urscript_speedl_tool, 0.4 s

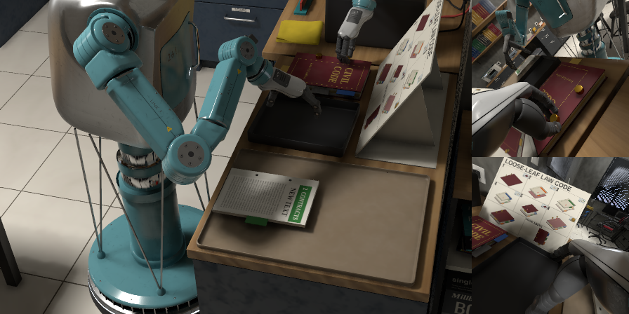R 83 1040 1469, 11 94 31, 94 0 -33, 96, tips 15 -12 123, 21 106 124, 4 106 125. L 252 1097 1780, -1 100 0, 51 1 86, 15, tips 14 -32 124, 24 -62 126, 6 -62 125. Base. Camera 1143, -3 63 78, 100 5 0

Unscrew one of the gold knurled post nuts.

speedl(in_tool([0.000, 0.000, 0.000, 0.00, 0.00, 0.00]), a=5) # right
rq_move(0) # right
set_thumb([0.000, 0.000, 0.000]) # right
set_index([0.000, 0.000, 0.000]) # right
set_middle([0.000, 0.000, 0.000]) # right
speedl(in_tool([-0.004, -0.002, -0.001, -0.01, -0.02, 2.06]), a=5) # left
rq_move(214) # left
set_thumb([0.000, 0.000, 0.000]) # left
set_index([0.000, 0.000, 0.000]) # left
set_middle([0.000, 0.000, 0.000]) # left
set_base([0.000, 0.000, 0.000])
